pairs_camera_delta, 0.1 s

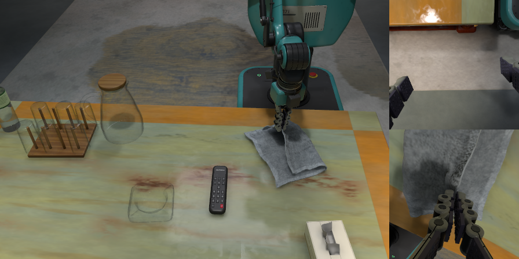R 262 -14 1168, 3 67 74, -96 23 -17, 2. L 708 -192 1052, -20 76 61, -7 -63 77, 116. Camera 845, -7 -77 -64

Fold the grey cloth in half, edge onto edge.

R: position x=-51 y=+22 z=-1 grip=-2
